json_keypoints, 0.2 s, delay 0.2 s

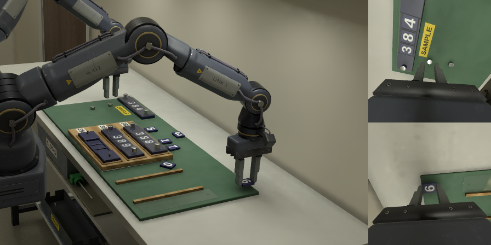R 626 -354 37, 0 0 -100, -100 0 0, 35. L 533 341 56, 0 0 -100, -98 -18 0, 24. Base. Camera -213 -1474 726, 46 81 -36, 88 -48 6
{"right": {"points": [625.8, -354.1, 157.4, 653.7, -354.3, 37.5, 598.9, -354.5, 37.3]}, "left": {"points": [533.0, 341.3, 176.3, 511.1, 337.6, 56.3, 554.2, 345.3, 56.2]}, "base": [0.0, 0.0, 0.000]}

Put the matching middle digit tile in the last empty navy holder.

{"right": {"points": [581.2, -296.0, 192.9, 589.4, -290.7, 72.9, 572.5, -301.4, 72.9]}, "left": {"points": [533.0, 341.5, 176.2, 511.1, 337.8, 56.2, 554.1, 345.6, 56.1]}}
